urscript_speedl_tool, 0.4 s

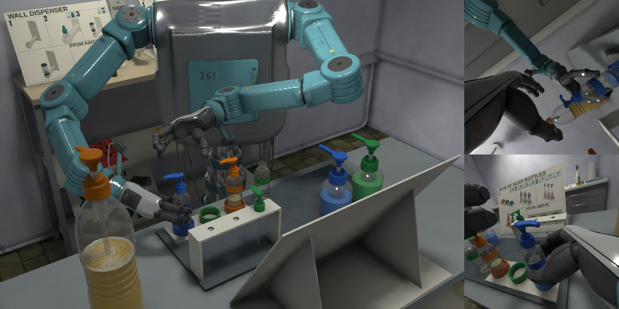R -126 629 902, 70 55 45, 54 -1 -84, 33, tips 15 21 124, 24 69 125, 7 69 125. L -119 509 947, 1 15 -99, 100 9 2, 81, tips 15 2 124, 23 -93 126, 6 -94 125. Base. Camera 707, -1 48 88, 100 2 0

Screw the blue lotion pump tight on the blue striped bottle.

speedl(in_tool([0.000, 0.000, 0.000, 0.00, 0.00, 0.00]), a=5) # right
rq_move(207) # right
set_thumb([0.000, 0.000, 0.000]) # right
set_index([0.000, 0.000, 0.000]) # right
set_middle([0.000, 0.000, 0.000]) # right
speedl(in_tool([-0.004, -0.003, 0.012, -0.42, 0.32, -0.45]), a=5) # left
rq_move(131) # left
set_thumb([0.000, -0.040, 0.001]) # left
set_index([0.000, 0.039, 0.001]) # left
set_middle([0.000, 0.036, 0.000]) # left
set_base([0.000, 0.000, 0.000])
